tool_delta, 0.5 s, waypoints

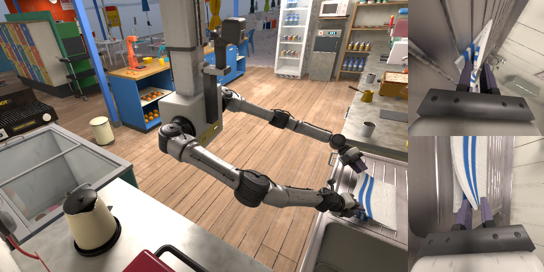R 578 771 605, 90 43 6, 44 -89 -12, 20. L 734 772 838, 36 44 -82, 30 -89 -34, 20. Base. Camera 1712, -4 53 85, 100 7 0

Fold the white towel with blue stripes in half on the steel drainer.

R500496442500500500500 L502495441500500500500 B500500500
